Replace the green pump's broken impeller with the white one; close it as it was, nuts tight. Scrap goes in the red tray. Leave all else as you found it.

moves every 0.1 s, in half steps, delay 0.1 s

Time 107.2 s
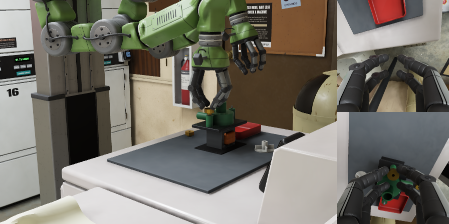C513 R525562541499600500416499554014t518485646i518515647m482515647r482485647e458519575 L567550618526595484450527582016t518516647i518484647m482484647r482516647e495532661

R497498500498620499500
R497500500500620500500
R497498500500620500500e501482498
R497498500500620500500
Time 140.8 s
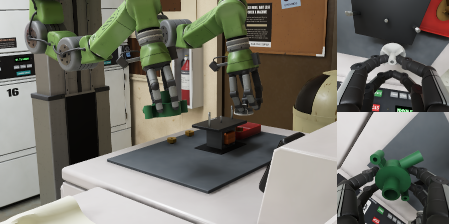C513 R496558513520596480491523597053t518467646i518535646m482534646r482466646e434531576 L549564544519597485551504586007t519510644i518488645m482496645r482504645e503522621

L445504525500486503500
L469512515
L487508508
hold
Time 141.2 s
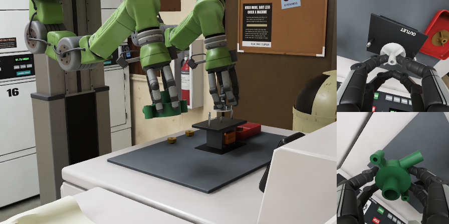C513 R496558513520596479491523597053t518467646i518535646m482534646r482466646e434531575 L537564549519597486541505591007t519510644i518488645m482496645r482504645e497526626

hold
hold
L500506503i500554445
L500512503
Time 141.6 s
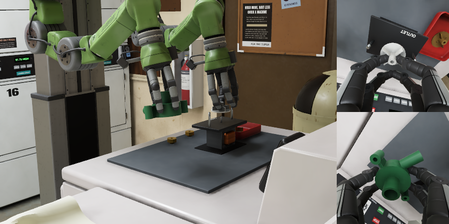C513 R496558513520596479491523597053t518467646i518535646m482534646r482466646e434531576 L537564549519597486541505591007t519510644i518488645m482496645r482504645e497526626

L500516503
L500514503
L500512503
L499510504
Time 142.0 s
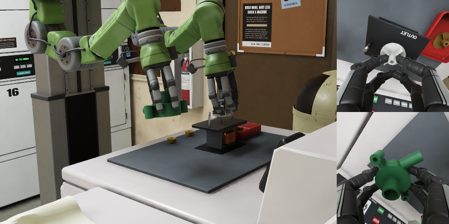C513 R496558513520596479491523597053t518467646i518535646m482534646r482466646e434531576 L537567549519597486542505591007t519510644i518488645m482496645r482504645e497527626

L499510504
L499512504
L500516503
L500518503
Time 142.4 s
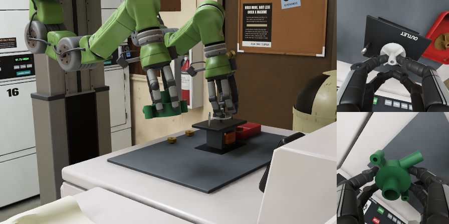C513 R496557513520596479491523597053t518467646i518535646m482534646r482466646e434531576 L537569549519597486541505591007t519510644i518488645m482496645r482504645e496528627

L500520503
L500524503500500500500
L500526503t500462471
L499530504
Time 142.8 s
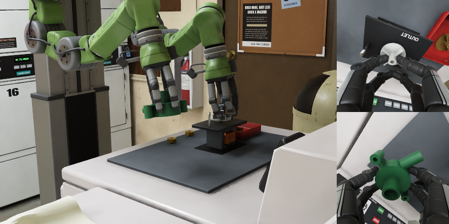C513 R496557514520596479491523597053t518467646i518535646m482534646r482466646e434531575 L538571549519597486542506591007t518510644i518488645m482496645r482504645e497529627

L500530503
L500530503
L499528504
L499532504t500461469i500554447
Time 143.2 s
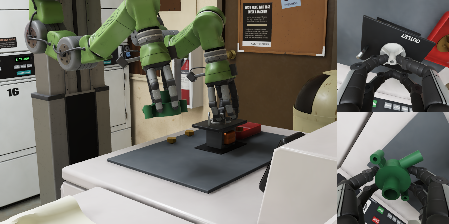C513 R496557514520596479491523597053t518467646i518535646m482534646r482466646e434531575 L538573549518597485542506591007t518510644i518488645m482496645r482504645e497530627

L499536502
L499540502
L499542504
L499538504t500461471i500554449
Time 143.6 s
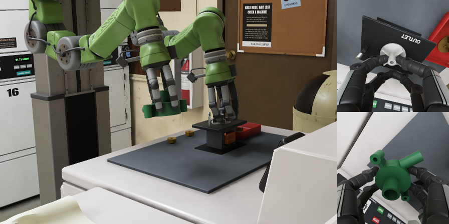C513 R496557514520596479491523597053t518467646i518535646m482534646r482466646e434531575 L538573549518597485542506591007t518510642i518487644m482496645r482504645e497530627

L499530504
L498520503
L498510503
L498504503
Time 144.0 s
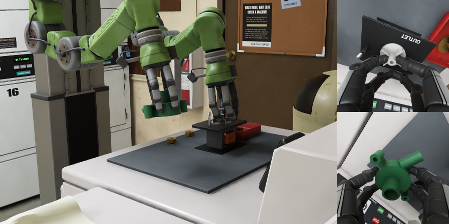C513 R496557514520596479491523597053t518467646i518535646m482534646r482466646e434531575 L538573549518597485542506591007t518510642i518487644m482496645r482504645e497530627

L498502503
hold
hold
L498498503500500500500
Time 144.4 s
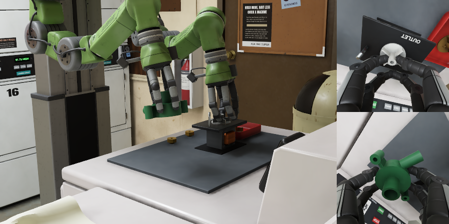C513 R496558513520596479491523597053t518467646i518535646m482534646r482466646e434531575 L538573549518597486542505591007t518510642i518487644m482496645r482504645e496530627

hold
hold
hold
Lt500474485i500539475m500539470r500461470
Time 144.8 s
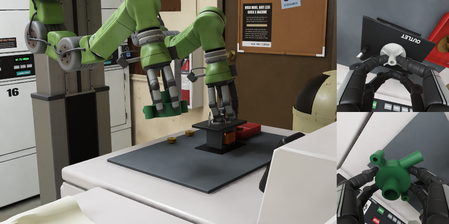C513 R496558513520596479491523597053t518467646i518535646m482534646r482466646e434531575 L538573549518597486541505591007t518510643i518487644m482496645r482504645e496530627

Lt500495498i500508497m500508496r500492496
Lt500501500i500500501m500499500r500501500
Lt500501500i500499500m500498500r500502500
Lt500501499i500499499m500498499r500502499
Lt500501499i500499499m500498499r500502499
hold
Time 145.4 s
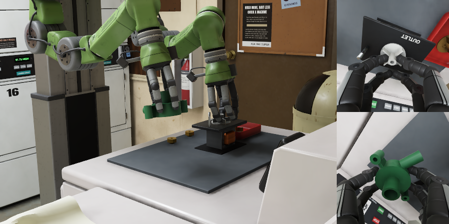C513 R496558513520596479491523597053t518467646i518535646m482534646r482466646e434531575 L537573549518597486541505591013t518513643i518485645m482492646r482507645e496530627

Lt500501500i500499500m500499500r500501500
R506498509500498500500 L500492503t500501500
R521498525502496501500 L501472506498498499500
R540496544505494504500 L505454521
R557496561506492505500 L511446550497494500500t500498500m500501500r500499500
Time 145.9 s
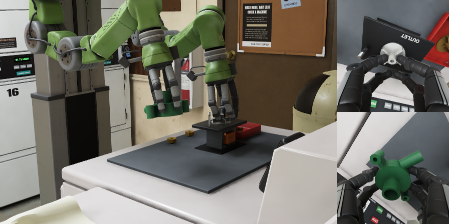C513 R499558516520596481489522597053t518467646i518535646m482534646r482466646e436530576 L538570550519597486541506591015t518515643i518483645m482491645r482509645e496529628

R569494572506490505500 L518448574496490499500m500499500r500501500
R573494577506488505500 L520456591494486501500t500500502i500500501m500492501r500508501
R573496577506488505500 L523466598494484501500t500503503m500491501r500509501
R574498575506488505500 L523472601494484501500t500504503i500499502m500492501r500508501
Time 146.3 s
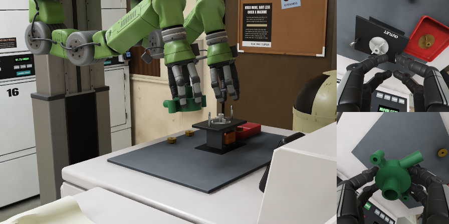C513 R511557529517597486482517597053t518467646i518535646m482534646r482466646e442527578 L541561562520597484535508593014t518513643i518483645m482490645r482510645e495530636

R572500574506488505500 L523476601496484502500t500504502i500499501
R569500572508490503500 L522478600496486502500i500499501
R562504565508492503500 L523482598496486502500
R545510547504494501500 L521484597496484502500r500501500
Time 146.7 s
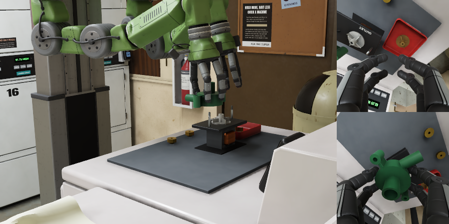C513 R527557544514599492474512596053t518467646i518535646m482534646r482466646e452522580 L546556583521596481525513596019t518518646i518482646m482482646r482518646e493532650

R526514529502496501500 L520486588496486502500
L514490569497490500500
L508492547498492499500
R496498499 L501496523500496500500
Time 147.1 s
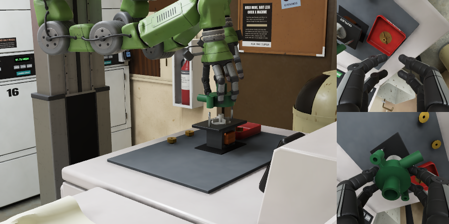C513 R534560551513599494471509595053t518467646i518535646m482534646r482466646e457520581 L550553600521596479516517597020t518518646i518482647m482482646r482518646e489533660

hold
R497500500501500498500
hold
R497498500
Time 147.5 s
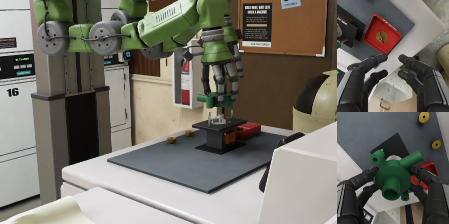C513 R533560551513599495471509595053t518467646i518535646m482534646r482466646e456521581 L550552603521596480515517597020t518518646i518482647m482482646r482519646e489533661

hold
hold
R496496499
L497498500
R496498499
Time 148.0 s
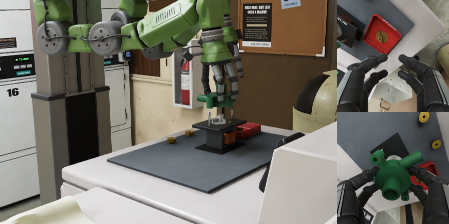C513 R533560551514599495471509595053t518467646i518535646m482534646r482466646e456521581 L550552603521596480515517597020t518518646i518482647m482482646r482519646e489533661

hold
hold
R497508500
R497520500
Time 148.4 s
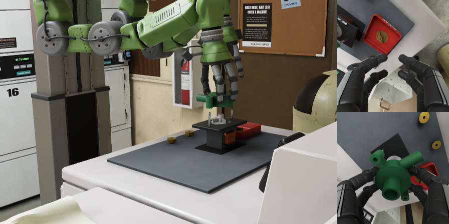C513 R533560551514599495471509595053t518467646i518535646m482534646r482466646e456521581 L550552603521596480515517597020t518518646i518482647m482482646r482519646e489533661

R497526500
R497524500
R497532500
R499538502498498499500
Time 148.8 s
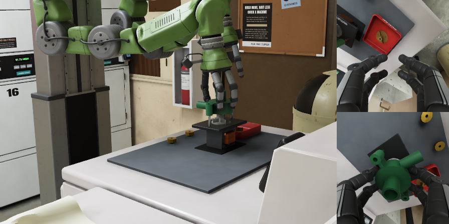C513 R533565551513599495471509595053t518467646i518535646m482534646r482466646e455523581 L550552603521596480515517597020t518518646i518482647m482482646r482519646e489533661

R497536500
R496526502
R497514500
hold
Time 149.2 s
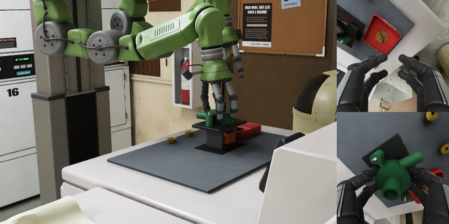C513 R533572551514599494470509595053t518467646i518535646m482534646r482466646e454527582 L550552603521596480515517597020t518518646i518482647m482482646r482519646e489533661

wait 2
Rt500508499i500486498m500487498r500513498
Rt500499500i500499500m500499500r500501500
Ri500501500m500501500r500499500
Rt500499500i500502500m500502500r500499500
Rt500499500i500502500m500502500r500499500
Rt500498500i500502500m500502500r500498500
Rt500493500i500506500m500506500r500494500
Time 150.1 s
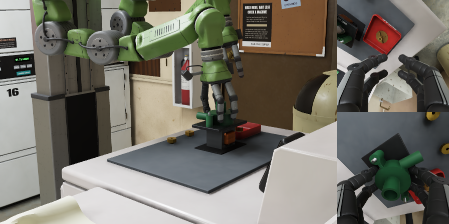C513 R533572551514599494470510595058t518464647i518538647m482537646r482463647e454527582 L550552603521596480515517597020t518518646i518482647m482482646r482519646e489533661

Rt500494500i500505500m500505500
Rt500496500i500503500r500496500
Rr500499500
hold
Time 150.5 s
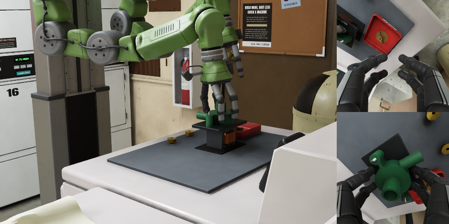C513 R533572551514599494470510595068t518458647i518542647m482542646r482458647e454528582 L550552603521596480515517597020t518518646i518482647m482482646r482519646e489533661

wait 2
R497496500
R497482500 L497498500
R497460500
R483442493500502500500 L486504492500496503500
R453436476498506499500 L468512477501488506500
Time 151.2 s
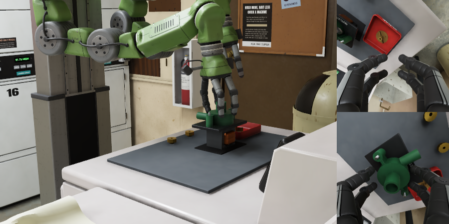C513 R533567551514599494470510595068t518458647i518542647m482542646r482458647e455526582 L550552603521596480514517597020t518518646i518482647m482482646r482519646e489533661

R427444462496508499500e458494497 L446520456501478508500
R409460452494512498500e447506499 L427528440501470513500
R401474449494514498500e440510501 L418534433504466515500
R400480447494514498500e440514501 L414536431504464515500e501500478
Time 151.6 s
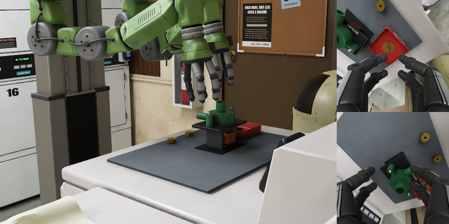C513 R518557542515598490477513596068t518458647i518542647m482542646r482458647e447524581 L539558593517597484496517599020t518518646i518482647m482482646r482519646e488534658

R401484446494514498500 L414538431504464515500
R401488446494514498500 L418540433504464515500
R401490449492516497500 L419540431504464515500
R401492449492516497500 L419542431503464512500e495504449
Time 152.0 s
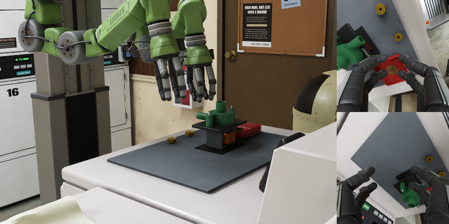C513 R498554531517597484487518598069t518458647i518542647m482542646r482458647e434527582 L521566579510599492469511594020t518518646i518482647m482482646r482519646e487535650

R401494449494514498500 L419544434503464512500e492504450
R401494449494514498500 L422548437505464514500
R414496455494512498500 L433548446505470511500
R436494466495510496500 L452542460504476508500
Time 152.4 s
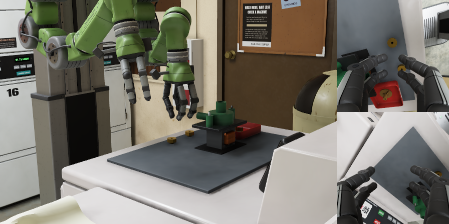C513 R478553520518596478498523597069t518458647i518542647m482542646r482458647e424531584 L505576565503600499445503583020t518518646i518482647m482482646r482519646e486536639

R460498481496506499500 L474532478501484506500
R482498494 L490514493
hold
R501498506
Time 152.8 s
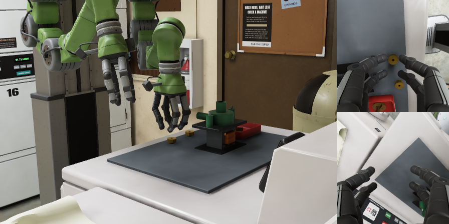C513 R471552515518595476501525597069t518458647i518542647m482542646r482458647e421532585 L499581560500600500437500578020t518518646i518482647m482482646r482519646e485539633

hold
hold
hold
R500500503 L503500502
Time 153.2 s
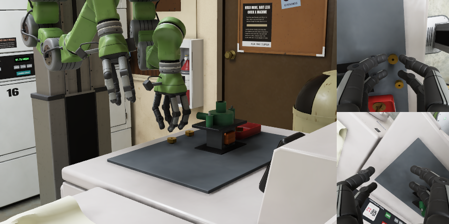C513 R471552516518595475501525597069t518458647i518542647m482542646r482458647e421532585 L500581561500600500437500578020t518518646i518482647m482482646r482519646e485539634

R502500504
hold
hold
hold
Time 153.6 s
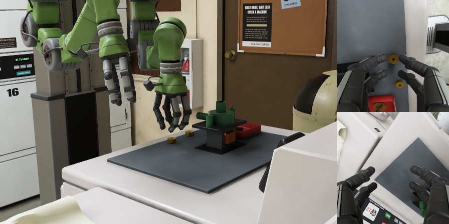C513 R471553516518595475501525597069t518458647i518542647m482542646r482458647e421532585 L500581561500600500437500578020t518518646i518482647m482482646r482519646e485539634

L498518503
L496536505
L498546506
L499540504
L500524503
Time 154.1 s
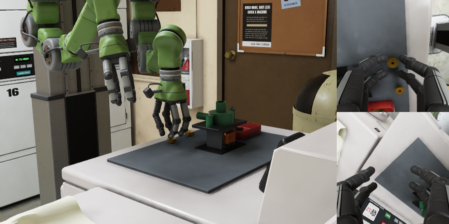C513 R471553516518595475501525597069t518458647i518542647m482542646r482458647e421532585 L500588561500600500438500578020t518518646i518482647m482482646r482519646e485542635

hold
hold
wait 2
Lt500498500i500503500m500502500r500498500
Lt500496500i500505500m500505500r500496500
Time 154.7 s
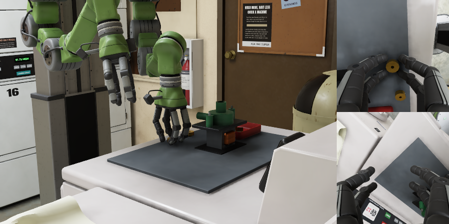C513 R471552516518595475501525597069t518458647i518542647m482542646r482458647e421532585 L500591561500600500437500578020t518518646i518482647m482482646r482519646e485544635

Lt500495500i500505500r500496500
Lt500496500i500505500m500505500r500496500
Lt500496500i500505500m500505500r500495500
Lt500496500i500505500m500505500
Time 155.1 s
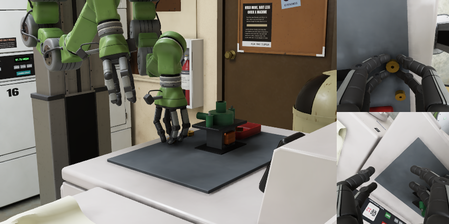C513 R471553516518595475501525597069t518458647i518542647m482542646r482458647e421532585 L500591561500600500437500578009t518513646i518487647m482487646r482514646e485544635

Lt500496500i500506500m500505500r500495500
Lt500496500i500506500m500505500r500495500
Lt500498500m500501500r500495500
Lt500501500m500499500r500495500
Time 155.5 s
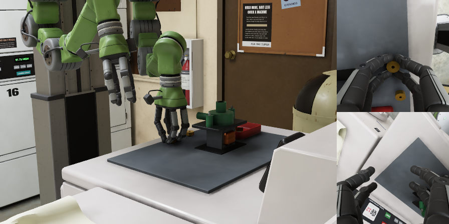C513 R471553516518595475501525597069t518458647i518542647m482542646r482458647e421532585 L500591561500600500437500578000t518509647i518493647m482492647r482509647e485544635

Lt500497499i500505498m500504498r500497498
Lt500492497i500511495m500512495r500492496
Lt500488495i500516492m500518492r500487493
Lt500489495i500517491m500517492r500485493
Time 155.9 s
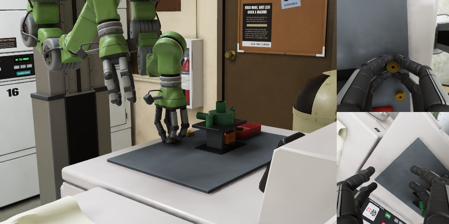C513 R471553516518595475501525597069t518458647i518542647m482542646r482458647e421532585 L500591561500600500437500578000t519507646i518495647m482494646r482507646e485544635

Lt500489495i500517491
L499486502r500485493
L499474502
L500468503
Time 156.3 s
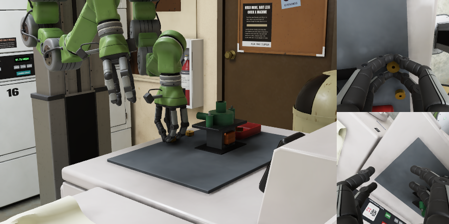C513 R471553516518595475501525597069t518458647i518542647m482542646r482458647e421532585 L500589561500600500438500578000t519507646i518496646m482495646r482507646e485544635

L500472503
L500482503
hold
hold
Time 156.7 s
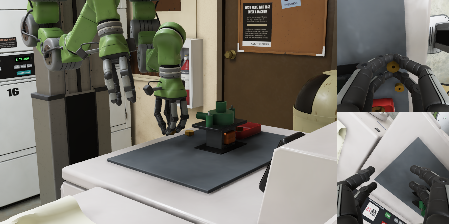C513 R471553516518595475501525597069t518458647i518542647m482542646r482458647e421532585 L500585561500600500437500578000t519507646i518496646m482495646r482507646e485541634

hold
L507474497500488500500
L514448491500474500500
L530428475500462500500
L546426464502456501500
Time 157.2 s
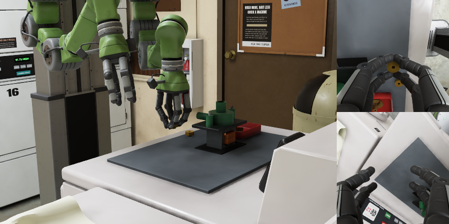C513 R471552516518595475501525597069t518458647i518542647m482542646r482458647e421532585 L502578559500600500429500570000t519507646i518496646m482495646r482507646e486539632

L561426453500452500500
L567432448500450500500
L571442446498450499500e542440439
L570454447498454499500
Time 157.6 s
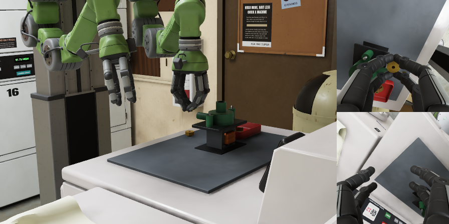C513 R471553516518595475501525597069t518458647i518542647m482542646r482458647e421532585 L515564549500600501409499541000t519507646i518496646m482495646r482507646e492528620

L553480461498468499500
L535502476498480499500
L516512492
hold
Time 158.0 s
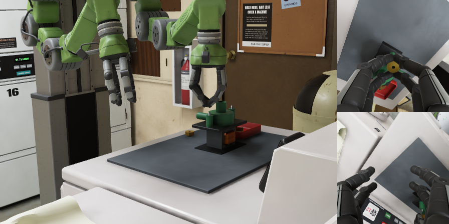C513 R471553516518595475501525597069t518458647i518542647m482542646r482458647e421532585 L525561541500600501402499521000t519507646i518496646m482495646r482507646e499521610

hold
hold
hold
hold
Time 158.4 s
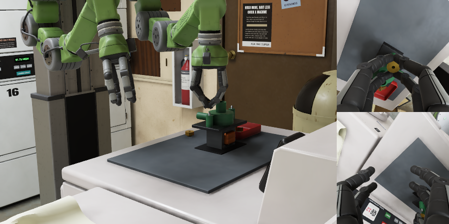C513 R471552516518595475501525597069t518458647i518542647m482542646r482458647e421532585 L525561541500600500402500521000t519507646i518496646m482495646r482507646e500522610

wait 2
L498500503
L498504503
L500508503
L500508503
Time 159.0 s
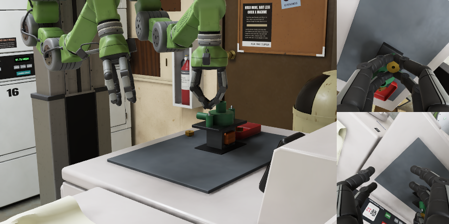C513 R471553516518595475501525597069t518458647i518542647m482542646r482458647e421532585 L525562541500600500402500521000t519507646i518496646m482495646r482507646e499523610

L500508503499498502500
L499508504
L499508504
L499504504500502500500
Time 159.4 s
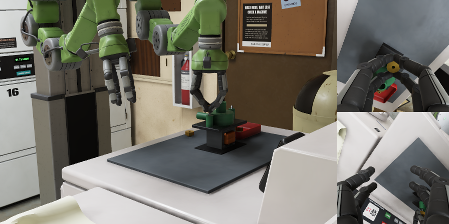C513 R471553516518595475501525597069t518458647i518542647m482542646r482458647e421532585 L525564541499600500402499520000t519507646i518496646m482495646r482507646e500525610

L498502503500512500500
L498500503498522499500m500512494r500487494
L498500503498532499500
L498498503500536500500
